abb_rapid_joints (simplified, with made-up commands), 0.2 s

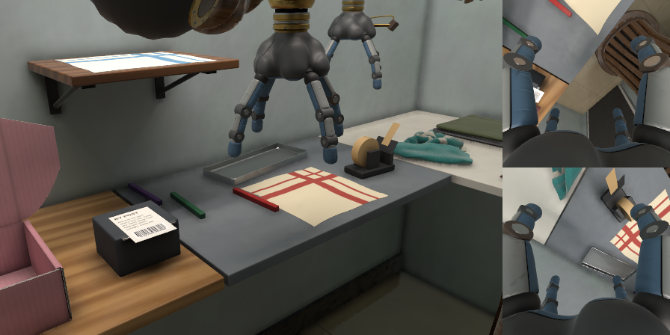R joints 47 46 -81 93 46 -98 -51, 674 -215 236, 0 0 -100, 0 100 0, 195, tips 0 -110 179, 109 0 179, 0 109 179, -109 0 179. L joints -82 -47 46 138 32 -99 143, 335 230 213, 0 0 -100, 0 -100 0, 195, tips 0 110 179, 110 0 179, 0 -110 179, -110 0 179. Torso joints 612. Base. Camera -281 670 432, 81 -47 -34, -51 -86 -1
T_ROB_R: MoveAbsJ [46.8,46.4,-81.2,93.0,46.4,-98.5,-50.7], v10, fine, tool0;
T_ROB_R: g_MoveTo 195.4;
T_ROB_R: Set_thumb [0.0,-109.6,178.9];
T_ROB_R: Set_index [109.4,0.0,179.0];
T_ROB_R: Set_middle [0.0,109.4,179.0];
T_ROB_R: Set_ring [-109.4,0.0,179.0];
T_ROB_L: MoveAbsJ [-82.3,-46.8,45.6,137.7,31.9,-99.4,143.2], v10, fine, tool0;
T_ROB_L: g_MoveTo 195.4;
T_ROB_L: Set_thumb [0.0,109.8,178.8];
T_ROB_L: Set_index [109.8,0.0,178.8];
T_ROB_L: Set_middle [0.0,-109.8,178.8];
T_ROB_L: Set_ring [-109.8,0.0,178.8];
Set_torso [611.9];
Set_base [0.0,0.0,0.0];

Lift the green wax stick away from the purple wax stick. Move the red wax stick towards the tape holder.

T_ROB_R: MoveAbsJ [46.8,46.4,-81.3,93.1,46.3,-98.5,-50.6], v150, fine, tool0;
T_ROB_L: MoveAbsJ [-82.2,-46.9,45.6,137.7,32.0,-99.2,143.1], v100, fine, tool0;
Set_base [15.7,-34.3,3.0];
